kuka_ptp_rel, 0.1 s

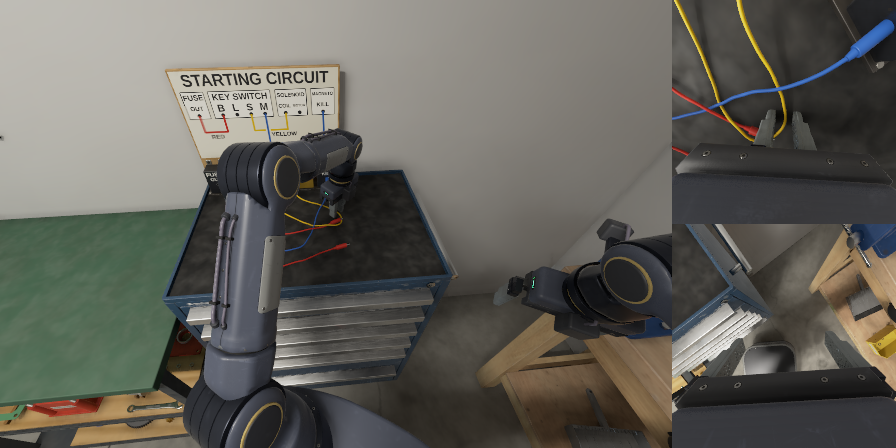R joints -8 -6 17 114 -27 63 31, 375 -176 148, 34 0 -94, 0 -100 0, 110. L joints -5 43 -12 66 -19 70 78, 591 291 13, 3 10 -99, 97 -25 0, 22. Torso joints 503. Base. Head 25 45. Camera 46 35 559, 64 30 -71, 43 -90 0

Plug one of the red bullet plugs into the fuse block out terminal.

L: GRIP(0.4)
